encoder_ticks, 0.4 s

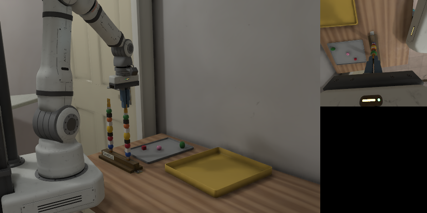R joints -33 4 125 0 51 -66, 373 205 271, 0 0 -100, -99 -16 0, 3. Torso joints 511. Base. Camera -159 -1109 614, 45 86 -24, 88 -47 -3
1671,2089,3475,2050,2627,1297,3,511,0,0,2048

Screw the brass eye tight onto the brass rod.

1671,2091,3477,2050,2623,1258,32,511,0,0,2048
